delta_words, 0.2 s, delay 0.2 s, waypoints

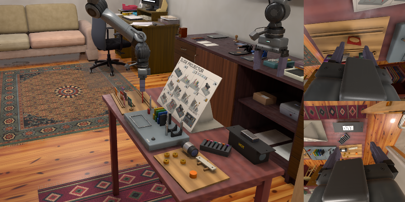R 435 332 1096, 0 100 0, 54 0 -84, 94. L -51 619 1668, 0 100 -1, 5 -1 -100, 59. Base. Camera 718, 0 39 92, 100 -1 0

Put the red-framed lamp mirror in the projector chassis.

R right 0 L down 6 away 1 tipaway 0 B500500500
